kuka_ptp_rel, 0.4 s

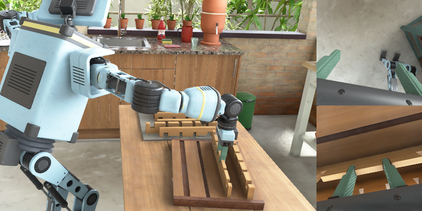R joints 117 108 -98 76 -86 83 -160, 236 -753 80, 0 4 -100, 78 62 3, 52. L joints 9 109 26 112 109 -90 29, 409 438 240, 0 0 -100, 0 -100 0, 110. Torso joints 403. Base. Camera -777 -1238 706, 73 58 -37, 64 -77 5

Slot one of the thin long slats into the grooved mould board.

R: PTP_REL {A1 -0.51, A2 -0.39, A3 -0.56, A4 0.45, A5 -0.56, A6 -0.76, A7 0.92}
R: GRIP(42.7)
L: PTP_REL {A1 -0.06, A2 0.01, A3 0.00, A4 -0.08, A5 0.00, A6 0.03, A7 -0.07}
